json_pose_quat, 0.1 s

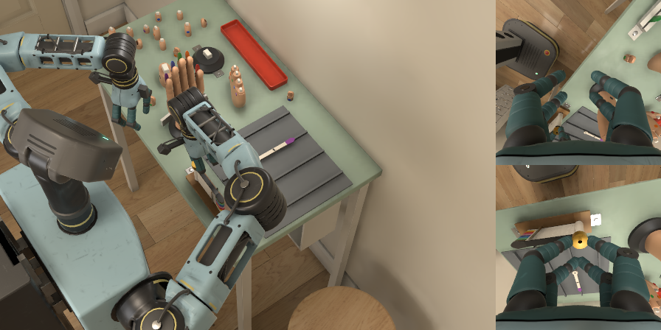R 392 149 864, 9 -2 -100, 19 98 0, 16, tips 18 -14 130, 19 18 130, -19 5 130, -19 -5 130. L 321 336 895, 0 0 -100, 82 57 0, 35, tips 19 25 131, 19 -26 131, -19 -26 131, -19 26 131. Base. Camera -35 -615 2227, 31 43 -85, 80 -59 -1
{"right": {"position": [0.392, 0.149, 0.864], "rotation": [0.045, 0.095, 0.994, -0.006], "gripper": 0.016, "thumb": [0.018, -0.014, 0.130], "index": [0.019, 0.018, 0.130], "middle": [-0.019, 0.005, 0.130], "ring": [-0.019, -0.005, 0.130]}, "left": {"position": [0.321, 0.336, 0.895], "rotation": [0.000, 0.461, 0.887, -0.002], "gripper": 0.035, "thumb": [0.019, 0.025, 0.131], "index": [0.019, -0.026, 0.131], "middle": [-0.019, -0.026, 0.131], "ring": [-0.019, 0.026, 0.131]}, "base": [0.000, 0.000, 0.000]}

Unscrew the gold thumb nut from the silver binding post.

{"right": {"position": [0.392, 0.150, 0.864], "rotation": [0.045, 0.072, 0.996, -0.005], "gripper": 0.002, "thumb": [0.018, 0.012, 0.115], "index": [0.020, -0.024, 0.100], "middle": [-0.019, -0.034, 0.096], "ring": [-0.019, 0.034, 0.096]}, "left": {"thumb": [0.019, 0.026, 0.131]}}
